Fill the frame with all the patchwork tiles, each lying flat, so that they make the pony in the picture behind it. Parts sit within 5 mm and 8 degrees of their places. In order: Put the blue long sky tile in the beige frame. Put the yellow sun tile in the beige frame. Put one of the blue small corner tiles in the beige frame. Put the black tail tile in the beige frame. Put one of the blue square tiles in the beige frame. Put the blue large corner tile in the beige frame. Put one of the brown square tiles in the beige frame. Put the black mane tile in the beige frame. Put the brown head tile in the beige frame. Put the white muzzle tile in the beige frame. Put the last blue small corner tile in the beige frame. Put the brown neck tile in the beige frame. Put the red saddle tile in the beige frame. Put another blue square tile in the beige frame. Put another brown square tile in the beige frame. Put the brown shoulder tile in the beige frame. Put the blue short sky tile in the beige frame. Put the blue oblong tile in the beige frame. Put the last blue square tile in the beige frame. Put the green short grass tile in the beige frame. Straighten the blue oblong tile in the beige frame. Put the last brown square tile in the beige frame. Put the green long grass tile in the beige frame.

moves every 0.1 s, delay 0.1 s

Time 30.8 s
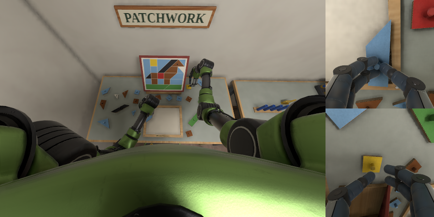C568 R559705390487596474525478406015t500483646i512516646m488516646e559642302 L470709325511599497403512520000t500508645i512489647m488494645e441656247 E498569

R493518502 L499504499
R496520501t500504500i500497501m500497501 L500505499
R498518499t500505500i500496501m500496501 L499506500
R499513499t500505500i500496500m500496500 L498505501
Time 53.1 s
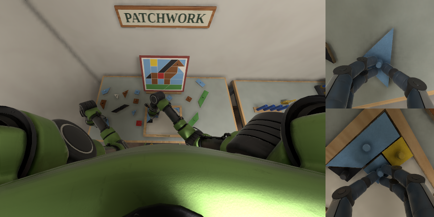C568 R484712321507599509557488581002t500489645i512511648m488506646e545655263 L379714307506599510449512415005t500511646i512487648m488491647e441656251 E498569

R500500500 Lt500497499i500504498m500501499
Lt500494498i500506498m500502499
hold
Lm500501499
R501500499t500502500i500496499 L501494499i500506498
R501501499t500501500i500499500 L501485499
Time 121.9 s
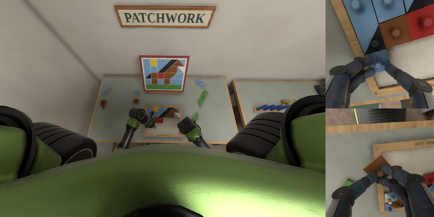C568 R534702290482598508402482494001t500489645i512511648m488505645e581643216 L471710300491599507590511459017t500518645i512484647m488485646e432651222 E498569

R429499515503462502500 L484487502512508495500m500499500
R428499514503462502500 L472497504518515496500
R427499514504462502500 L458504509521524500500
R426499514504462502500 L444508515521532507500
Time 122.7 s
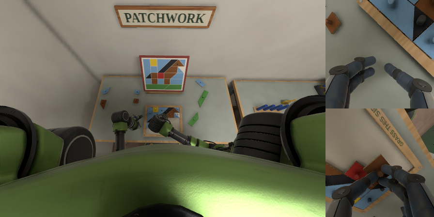C568 R487703300480598496439485422001t500489645i512511648m488505645e565655247 L444709309498591542553536423015t500517645i512485646m488484646e446648212 E498569

R484516503496494490500 L420499537496542526500
R494514501497498492500 L421498539493541524500
R499510500498499495500 L421497541491541522500
L421496542490541519500
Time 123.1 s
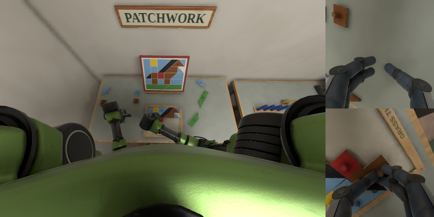C568 R481708300492599491445488418001t500489645i512511648m488505645e554656253 L417709321494591541499541409015t500517645i512485646m488484646e449654230 E498569

L420496544489542517500
L419495546488544515500
R500500499 L421494546488544513500
L426493545487543509500
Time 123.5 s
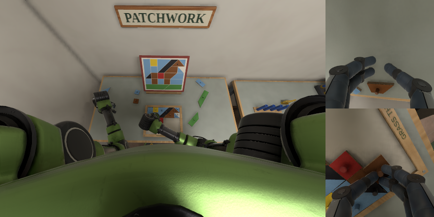C568 R481709300493599490445488417001t500489645i512511648m488505645e553656253 L391708335496595532449526418015t500517645i512485646m488484646e441656252 E498569

L437492539487537505500
L451492532486530500500
L467495522487520497500
L481498514489512495500
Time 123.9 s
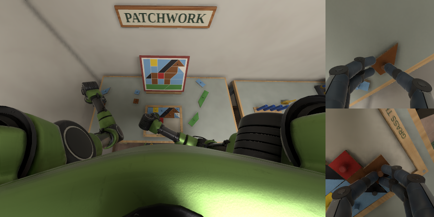C568 R481709300493599490445488417001t500489645i512511648m488505645e553656253 L370707347504598517419513443015t500517645i512485646m488484646e429652272 E498569

L492501507492505495500
L498502502495502497500
L500502500
L501501500499500500500
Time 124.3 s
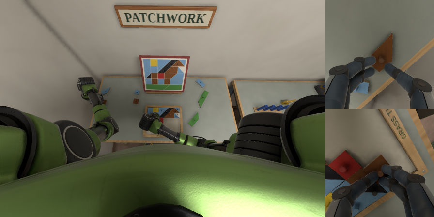C568 R481709300493599490445488417001t500489645i512511648m488505645e553656253 L367707349510599507415513448015t500517645i512485646m488484646e423648281 E498569

L501500500
hold
hold
Rt500503499i500492497
hold
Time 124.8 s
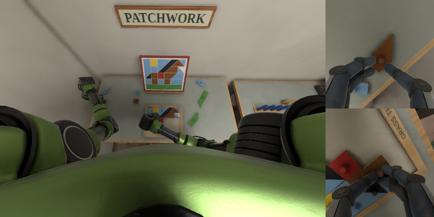C568 R481709300493599490445488417001t500489645i512511648m488505645e553656253 L367708350510599506415512448015t500517645i512485646m488484646e422648282 E498569

R502500499 L502498499
hold
hold
hold
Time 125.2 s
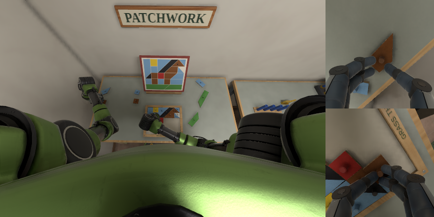C568 R482709300493599490445488417002t500489645i512511648m488505645e553656253 L367708350510599507415512448015t500517645i512485646m488484646e422648282 E498569

R502501499500501500500 L500504499
R502502500500502500500 L500510499
R502504500 L500514499
R501505500 L500515499t500496500i500503500m500504500
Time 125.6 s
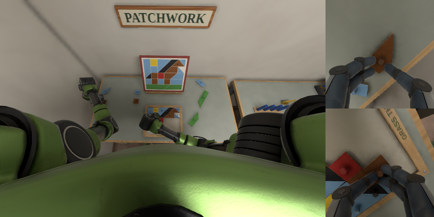C568 R482710300493599490444488418002t500489645i512511648m488505645e553656253 L367710350510599506415512448015t500517645i512485646m488484646e422648282 E498569

R500506500500501500500 L500513499t500495500i500504500m500505500
R500505501 L500509499t500495500
R500503501 Lt500495500i500504500m500505500
L501501500t500495500i500504500m500505500
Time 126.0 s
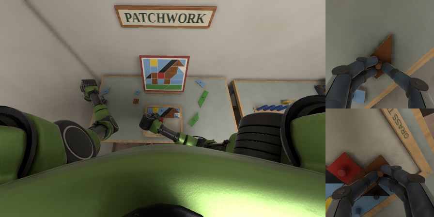C568 R482712300493599490443488419002t500489645i512511648m488505645e553656253 L367714350510599506415512448007t500512645i512488646m488488647e422647282 E498569

Lt500501500i500499500m500505500
Lt500501500i500499500m500505500
Lt500497499i500503499m500501499
L501500499t500494498i500505498m500502498
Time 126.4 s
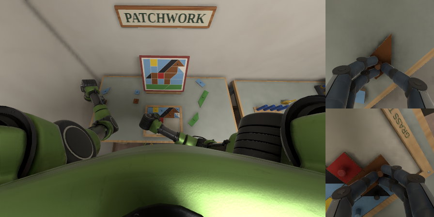C568 R482712301493599490443488419002t500489645i512511648m488505645e553656254 L367714350510599506415512448002t500511645i512488647m488494647e422647283 E498569

hold
Lt500496499i500504499
Li500505499m500499500
R501500499t500503499i500494498 L501498499
R501501499t500501500i500498499 L501489499
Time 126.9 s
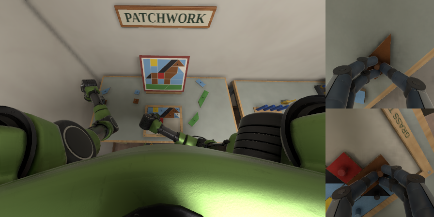C568 R482712301493599490443488419002t500489645i512511648m488505645e553656253 L367714350510599506415512448000t500508645i512488647m488494645e422647282 E498569

R501502500t500499500i500501500m500501500 L501478499
Rt500498500i500502500m500503500 L503467499501499500500m500501500
Rt500496500i500503500m500504500 L508464497502498501500
R501500499t500494500i500504499m500505500 L517472495504495501500
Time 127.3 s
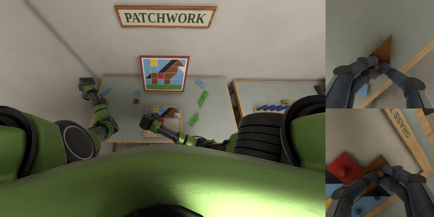C568 R482712301493599490443488419003t500489645i512513648m488506645e553656253 L367709350510599507416512448000t500508645i512488647m488494645e422648282 E498569

R501497499t500493501i500504499m500507501 L527485491505492502500i500506497
R501491499t500492501i500502499m500507501 L540496487507487502500
R501485499m500505501 L553502482508484501500
R503479501t500500501 L565504477510482500500
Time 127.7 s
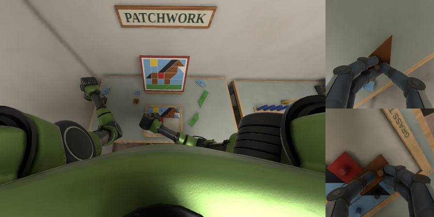C568 R482711301493599490443488419017t500481645i512517647m488514646e553656253 L377702347506599515421514440000t500508645i512489646m488495645e428651276 E498569

R506477503500501500500t500503500i500499500 L573505473511482499500
R512482509500502500500 L578505471511482498500
R519490516500503500500 L581504472511483497500
R530496527500505500500 L584504474511484495500t500496498i500505498m500499500
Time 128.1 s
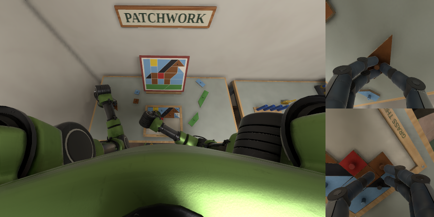C568 R484704303493599490442488420015t500483646i512516647m488515646e553656254 L401704339502596528436523427000t500508645i512489646m488495645e439655258 E498569

R539499537500507500500m500501500 L586503476511485492500
R549499547500509500500 L587502477510485489500
R556500553500510500500 L586501479509484486500
R561500558501511500500 L586501479506483483500
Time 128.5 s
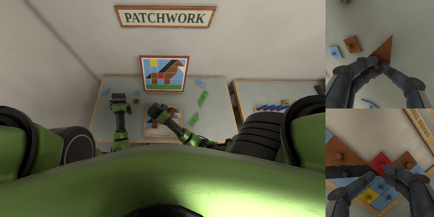C568 R497704316492599490435487425015t500483646i512516647m488516646e554656252 L429705332503592540452536420000t500508645i512489646m488494645e444655240 E498569

R564500560501511500500 L586500480503481481500
R564500561501512499500 L586498479499478479500
R565499561501512499500 L585497478495474478500
R565499561501512499500 L585496476490469477500
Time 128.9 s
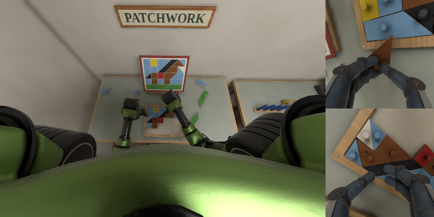C568 R518704336490599491426486434015t500483646i512516647m488516646e552656254 L458705325511589545481546414000t500508645i512489646m488494645e439654231 E498569

R565499562501512499500 L584496473485464478500
R565500562501512499500 L582494472480462483500
R565500562501511499500 L578494473476461489500
R565499562501511499500 L571494477476465497500
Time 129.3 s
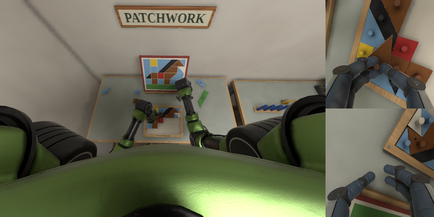C568 R539704357489599492418486445015t500483646i512516647m488516646e550655266 L485703316513593536527531409000t500508645i512489646m488494645e435654234 E498569

R565499561501511499500 L562495481478470503500
R565498561501512499500 L549499486483478507500
R564499561501512499500 L536504491487485509500
R561498559501511499500 L522511495492492508500
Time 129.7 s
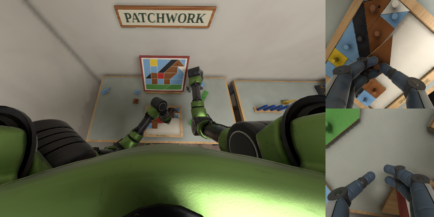C568 R558704375488599493412486455015t500483646i512516647m488516646e552651284 L503702310502599517554513417000t500508645i512489646m488494645e440656247 E498569

R557498555501511499500 L511515498495496505500
R550498548501509499500 L504516498
R542498540501508499500 L501513499499499501500
R531499530501506499500 L500508499
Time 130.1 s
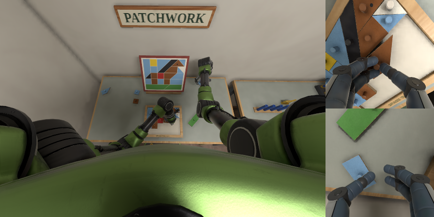C568 R580704396487599495407486467015t500483646i512516647m488516646e558640305 L508707308493599509559511420000t500508645i512489646m488494645e445656252 E498569

R521501521501504499500
R511505511 Li500507498
R505507505501501499500
R501508501
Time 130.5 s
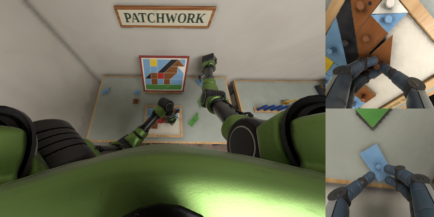C568 R587706403488599496405487471015t500483646i512516647m488516646e563631316 L508709308492599509560512420000t500508645i512489647m488494645e445656252 E498569

R500506500
hold
hold
hold
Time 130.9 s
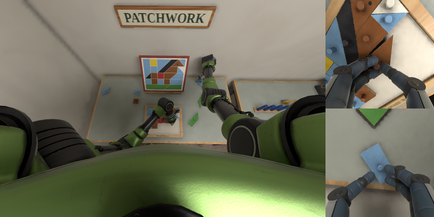C568 R587708403488599497405488471015t500483646i512516647m488516646e563630317 L508709308493599509560512420000t500508645i512489647m488494645e445656252 E498569

hold
hold
R498498498 L498500499
hold
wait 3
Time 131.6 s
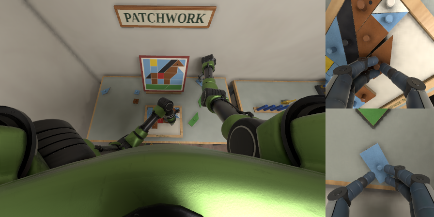C568 R587708403488599497405488472015t500483646i512516647m488516646e563630317 L508709308493599509560512421000t500508645i512489647m488494645e445656252 E498569

L499500499501497500500
L499501499501494500500
L499502499501493500500
L499502499501495499500
L499504499
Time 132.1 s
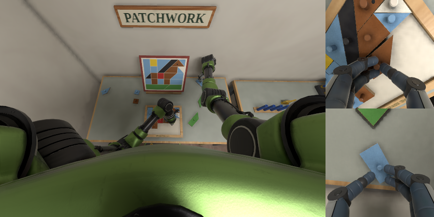C568 R587708403488599497405488471015t500483646i512516647m488516646e563630317 L508710308492599509563512424000t500508645i512489647m488494645e444656251 E498569

L499505499
L499506500
L499505501
hold
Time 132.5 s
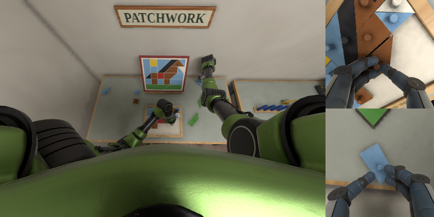C568 R587708403488599497405488471015t500483646i512516647m488516646e563630317 L508711308493599510565512425000t500508645i512489647m488494645e444656251 E498569

hold
hold
L499500499t500497499i500505498
L499501499t500499499i500502499
Lt500501500i500499500m500499500
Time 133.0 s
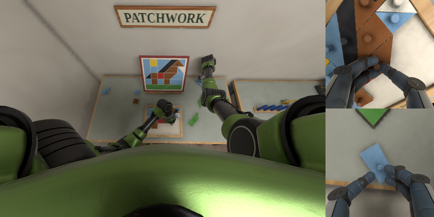C568 R587708403488599497405488471015t500483646i512516647m488516646e563630317 L508712309493599510565512425000t500508645i512489647m488494645e444656251 E498569

Lt500502500i500498500m500497500
Lt500504500i500497500m500496500
L500497499t500505500i500496500m500495500
L499491499t500508501i500495500m500493501
L499484499i500497500m500494501
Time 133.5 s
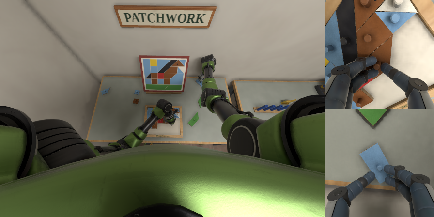C568 R587708403488599497405488471015t500483646i512516647m488516646e563630317 L508712309493599510565512425006t500511645i512485647m488490645e444656251 E498569

L497478500501501499500i500500499
L493477501503502497500t500501500i500501500
L484483504505505494500i500501500
L473492507508509492500
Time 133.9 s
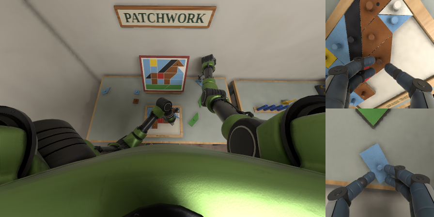C568 R587708403488599497405488472015t500483646i512516647m488516646e563630317 L507706309494599511565512425016t500517646i512483646m488485646e443656250 E498569

L458499512512515492500
L445502516516520493500
L432504522520526497500
L422505527522531502500
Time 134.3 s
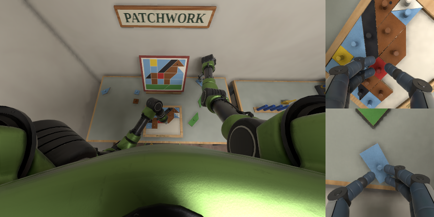C568 R587708403488599497405488471015t500483646i512516647m488516646e563630317 L495704313506597523554516418016t500517645i512484647m488485646e437655242 E498569

L416504531521536510500
L413503534519539517500
L414502536515540522500
L416502538511541526500
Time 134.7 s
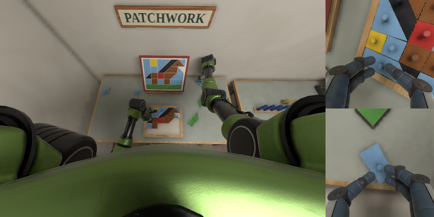C568 R587708403488599497405488471015t500483646i512516647m488516646e563630317 L469706324514590542518539410016t500517645i512484647m488485646e438654233 E498569

L418501539506542528500
R499499499 L420500541502544528500
L421499542498544527500
L422499542495545525500
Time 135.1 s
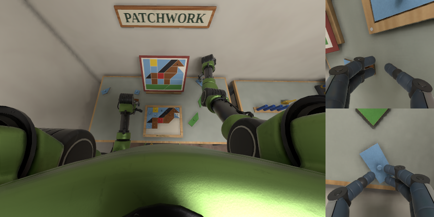C568 R587708403488599497405488471015t500483646i512516647m488516646e563630317 L441706337510589545462546419016t500517645i512484647m488485646e442655240 E498569

L422498543492545523500
L423498543490546521500
L424498544489547518500
L426498543489549515500
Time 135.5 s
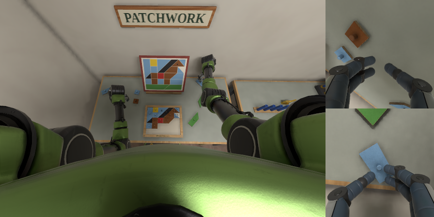C568 R587708403488599497405488471015t500483646i512516647m488516646e563630317 L416706351509594533417525450016t500517645i512484647m488485646e441656257 E498569

L427497543489550512500
L429497543490550510500
L433496541491547508500
L439495539492544505500
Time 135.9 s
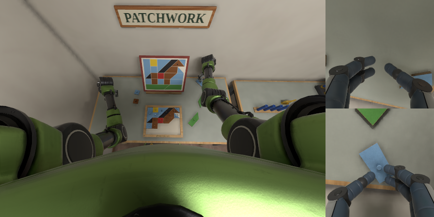C568 R587708403488599497405488472015t500483646i512516647m488516646e563630316 L392706365509598515400509502016t500517645i512484647m488485646e433652275 E498569

L449494533492538503500
L458494528493532501500
L470496520494523500500
L480498514496516499500
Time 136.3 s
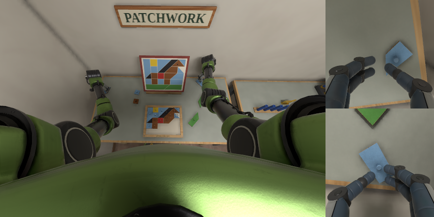C568 R587708403488599497405488472015t500483646i512516647m488516646e563630316 L373705376510600500411509546016t500517645i512484647m488485646e422644290 E498569

L489502507497509499500
L495505503
L498506501499502500500
L500505500
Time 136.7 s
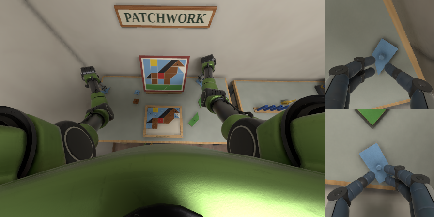C568 R587708403488599497405488472015t500483646i512516647m488516646e563630316 L368706380510599494419512557016t500517645i512484647m488485646e417638297 E498569

hold
hold
hold
hold
hold
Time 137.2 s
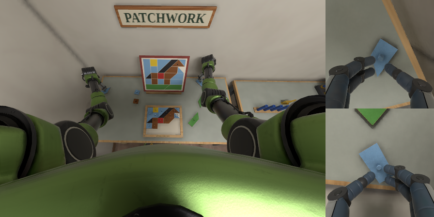C568 R587708403488599497405488471015t500483646i512516647m488516646e563630316 L368708380510599493420512558016t500517645i512484647m488485646e416638298 E498569

hold
L501499499
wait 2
L500504499
L500510500
L500514500
L500516499t500496500i500504500m500503500
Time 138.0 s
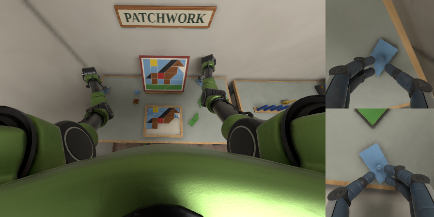C568 R587708403488599497405488471015t500483646i512516647m488516646e563630316 L368709380510599493420512558016t500517645i512484647m488485646e416637298 E498569

L500513499t500495500i500505500m500504500
L500509499t500495500i500505500
L500504499t500495500i500505500m500504500
Lt500498500i500501500m500504501
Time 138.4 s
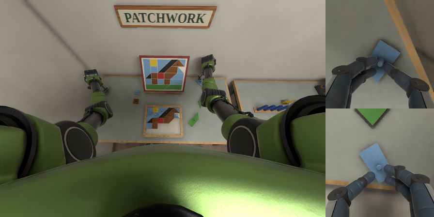C568 R587708403488599497405488472015t500483646i512516647m488516646e563630316 L368714380510599493420513558009t500513645i512487647m488487646e416636299 E498569

Lt500501500m500504500
Lm500505500
Lt500499500i500503499m500501500
Lt500495499i500505499m500502499
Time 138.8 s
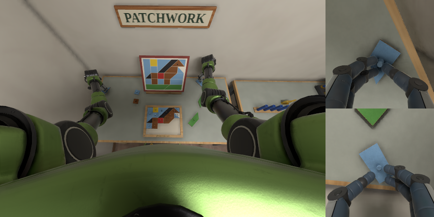C568 R587708403488599497405488471015t500483646i512516647m488516646e563630316 L368714381510599493420512558004t500512645i512488647m488493647e415636299 E498569

Lt500494498i500505498
Li500506498m500502499
L501495499
L501485499
L501473498501499501500
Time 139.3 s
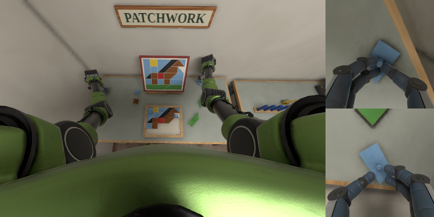C568 R587708403488599497405488471015t500483646i512516647m488516646e563630316 L368714380510599493420512558001t500510645i512488647m488495646e416636299 E498569

L503464497501498501500
L508467494502496501500
L515478491502493501500
L526490486503488501500
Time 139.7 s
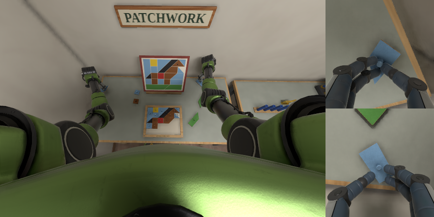C568 R587708403488599497405488472015t500483646i512516647m488516646e563630316 L369704380509599494418511557001t500510645i512488647m488495646e418639296 E498569

L537497481504483501500
L548500476505477501500
L559501471506473500500
L567502468507470499500
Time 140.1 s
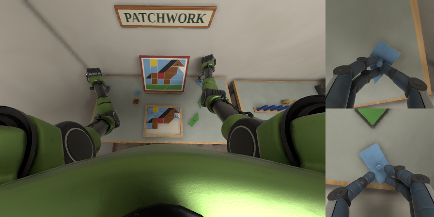C568 R587708403488599497405488472015t500483646i512516647m488516646e563630316 L379702375508600500409507542001t500510645i512488647m488495646e425646287 E498569

L573502465508469498500
L576503464509468497500
L577503464510467495500
L578503464510467493500
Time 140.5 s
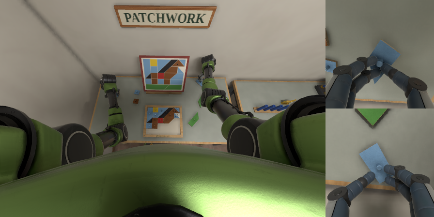C568 R587708403488599497405488472015t500483646i512516647m488516646e563630316 L399703366507599511401506513001t500510645i512488647m488495646e437653271 E498569

L579502464511466490500
L580501464511466487500
L581501463511465484500
L582501462509464481500
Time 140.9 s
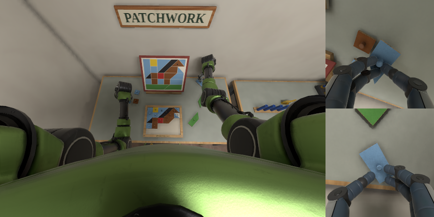C568 R587708403488599497405488471015t500483646i512516647m488516646e563630316 L429704353508595529406517471001t500510645i512488647m488495646e442656255 E498569

L583501461507464478500
L584501460503463476500
L585500460499462474500
L586499459495460472500
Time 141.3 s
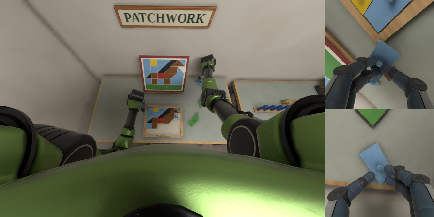C568 R587708403488599497405488471015t500483646i512516647m488516646e563630317 L457704341512589544432540439001t500510645i512488647m488495646e441656244 E498569

L587498458491459472500
L586497456486458474500t500497499i500507497
L585496456482458478500
L580495458479460484500
